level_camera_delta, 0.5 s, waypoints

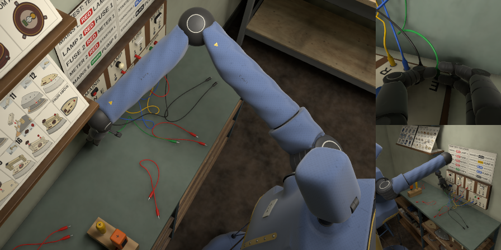R -269 1375 718, -18 91 36, -46 25 -85, 2, tips 0 -15 160, 15 9 160, -15 11 161. Base. Camera 1489, 6 87 48, 100 -7 0

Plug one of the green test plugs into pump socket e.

R491496500500497511498t500520487i500486492m500485491 B500500500
